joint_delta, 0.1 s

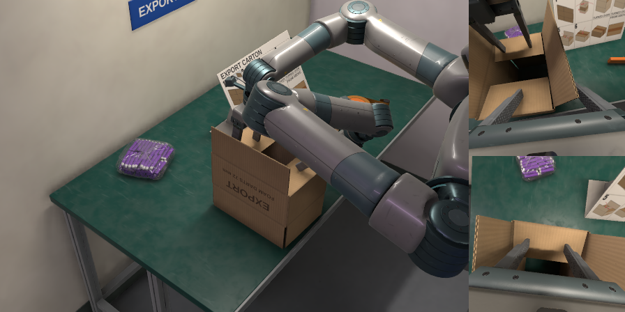R joints 97 28 -104 97 -95 77 83, 662 -133 217, 16 -4 -99, -22 -98 0, 90. L joints 100 -13 -109 118 55 -88 124, 461 -182 223, 61 -13 -78, -23 -97 -2, 128. Torso joints 743. Base. Camera 99 956 1204, 37 -67 -64, -88 -48 0

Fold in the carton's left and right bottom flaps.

R501502501502498499499499 L498492511497508496507500 B500500500
